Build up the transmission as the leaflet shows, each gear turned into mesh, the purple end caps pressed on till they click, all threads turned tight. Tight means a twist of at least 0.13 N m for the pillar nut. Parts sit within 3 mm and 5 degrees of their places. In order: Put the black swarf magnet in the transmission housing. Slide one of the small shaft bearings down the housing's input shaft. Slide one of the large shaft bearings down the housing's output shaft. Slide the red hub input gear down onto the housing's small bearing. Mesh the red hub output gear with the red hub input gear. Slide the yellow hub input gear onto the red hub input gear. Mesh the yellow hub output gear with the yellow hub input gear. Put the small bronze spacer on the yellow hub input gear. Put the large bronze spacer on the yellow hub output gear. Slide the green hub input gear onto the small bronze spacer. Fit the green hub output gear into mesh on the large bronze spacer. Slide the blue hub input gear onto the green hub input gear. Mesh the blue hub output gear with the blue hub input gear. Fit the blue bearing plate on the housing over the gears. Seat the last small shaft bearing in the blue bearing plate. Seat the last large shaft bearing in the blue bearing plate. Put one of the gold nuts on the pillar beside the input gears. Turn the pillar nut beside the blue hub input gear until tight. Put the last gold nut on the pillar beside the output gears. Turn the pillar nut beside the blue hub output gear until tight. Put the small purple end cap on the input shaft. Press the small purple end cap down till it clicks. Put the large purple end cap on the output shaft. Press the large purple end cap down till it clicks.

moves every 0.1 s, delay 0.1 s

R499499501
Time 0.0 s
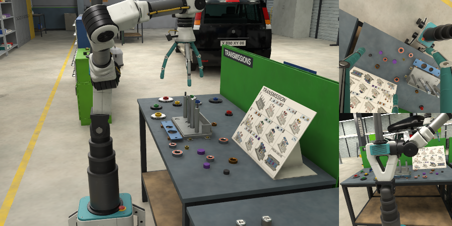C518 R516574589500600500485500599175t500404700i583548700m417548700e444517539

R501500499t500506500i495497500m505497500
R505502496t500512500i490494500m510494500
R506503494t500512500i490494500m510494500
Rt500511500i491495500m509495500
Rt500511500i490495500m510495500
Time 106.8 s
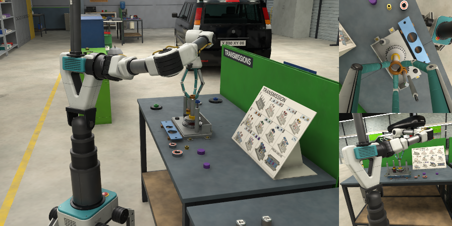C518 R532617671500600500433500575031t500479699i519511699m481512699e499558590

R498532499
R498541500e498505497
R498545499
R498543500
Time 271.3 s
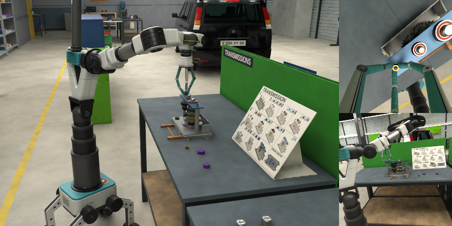C518 R524621708500600501414500448011t500488699i511507698m489503699e483539629

R500498496499523500500t499521492i486485493
R500498496499523500500t499521492
R500498495499523500500t499521492
R500498495499523500500t498521492
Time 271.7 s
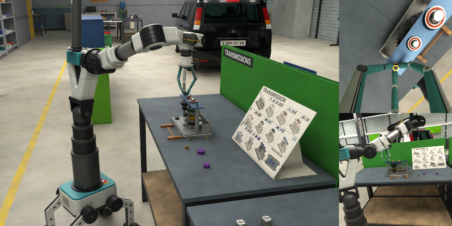C518 R524621708499600501403500475011t500489699i511507699m489504699e482536630

R500498495499523499500t498521492
R499498496499523499500t498520492
R499498496499523499500t498520492m528488487
R499498496499522500500t498520492
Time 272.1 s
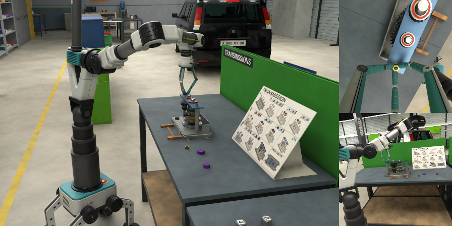C518 R524621708500600501400500498011t500489699i511507699m489505699e481534630

R499498496499518500500t498519493
R498498495499512500500t498519493
Rt498519493i485485492
Rt498519493m527486487
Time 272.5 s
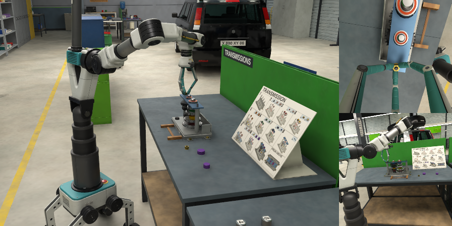C518 R524621708500600501402500518011t500490699i512507699m490505700e480532631

Rt498519493
R498498496t498519493
R498498499500500500500t498519493
Rt498519493
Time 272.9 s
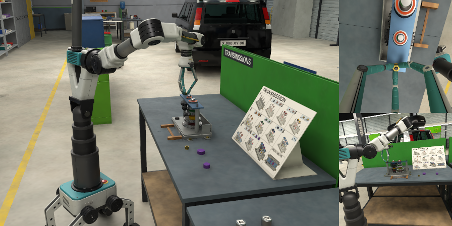C518 R524621708500600501402500519011t500490699i512507699m489505699e480532631

Rt498519493i484486492
Rt498519493m527485486
R498498500500500500500t498519493
Rt498519493
Rt498519493
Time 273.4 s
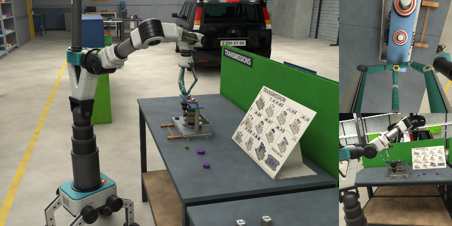C518 R525621709500600501402500520011t500490699i512507699m490505699e480532631

Rt498519493
R498498500500500500500t498518493i483487492
Rt498518493
Rt498518493
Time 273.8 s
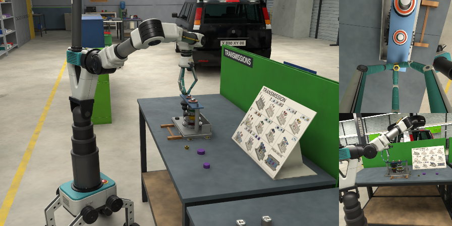C518 R525621709500600502402499520011t500490699i513507699m491505699e480532631

Rt498519493i482488492m527484486
Rt498519493
R498498499t499510496i490493496m515491493
R498498496499498500500t500501500i499499500m501499500
R498498495498498500500t500499500i501500500m499500500
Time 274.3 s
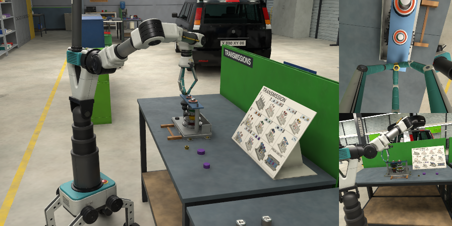C518 R525621709500600502402499520012t500489699i514507699m491506699e481532631

R498498495t500499500i502501500m499501500
R498498497499499499500t500498500i503501500m501501499
Rt500498500i503502500m501501499
Rt500493500i504503500m498503499
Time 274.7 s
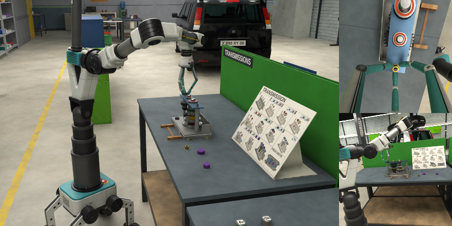C518 R524621707500600500402500518019t500487699i516508699m485508700e480531631

Ri502502500m497503499
Ri500501500m497502499
hold
Rm500499500
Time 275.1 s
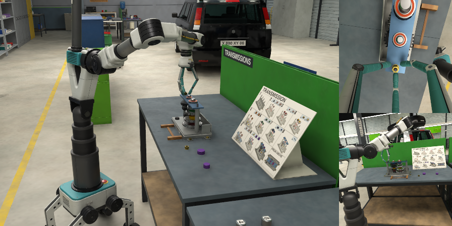C518 R524621707500600500402500518028t500480699i518511699m482511699e480531631

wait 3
R498499500
hold
hold
R499499500500478500500t500502500i498499500m502499500
R499499500500456500500t500509498i489493497m511494497
R499499500500438500500t500503499i496498499m503498499
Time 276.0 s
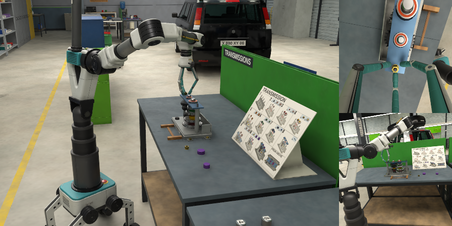C518 R524621707500600500400500508024t500482699i516510699m484509699e480532631

R499499500500432500500t500497501i503501501m498501501
R499498500500431500500i506503502m498503501
R498499500500430500500m500503501
R498498501500430500500m500501500
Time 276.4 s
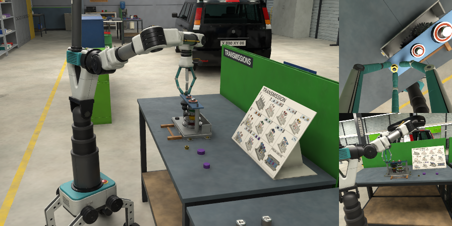C518 R524621707500600500422500437025t500481700i516509699m483509699e483539629

R498499500500430500500
R499499500500430500500
R499498500500430500500
R499498500500430499500
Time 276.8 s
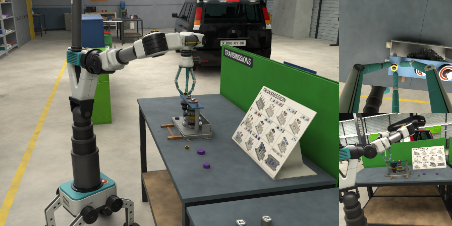C518 R524621707499600500490500401026t500481700i517509700m483510699e484544628

R498498500500430499500
R498499500500430500500
R498499500500430500500
R499499501500430500500
